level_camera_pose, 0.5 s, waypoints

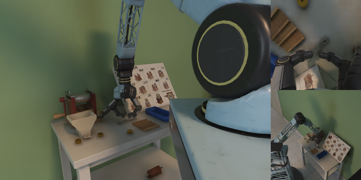R -58 330 855, 0 100 0, -99 0 13, 15, tips 0 -20 158, 30 125 157, 0 18 160, -30 122 160. Base. Camera 1155, -1 22 98, 100 4 0
R486582464500600500401500513015t500500500i500500500m500500500r500500500 B500500500

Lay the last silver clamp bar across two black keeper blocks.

R486584464500600500401500513002t500507500m500493501r500503497
